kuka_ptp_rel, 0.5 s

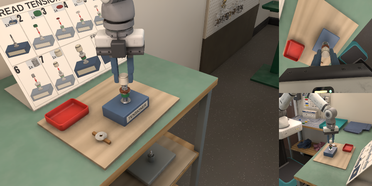R joints 0 45 78 0 57 42, 700 0 121, 0 0 -100, -67 -74 0, 25. Torso joints 490. Camera 235 309 457, 65 -50 -57, -63 -78 -4

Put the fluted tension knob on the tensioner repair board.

PTP_REL {A1 -0.04, A2 -0.16, A3 0.10, A4 -0.22, A5 -0.01, A6 -50.25}
GRIP(19.1)
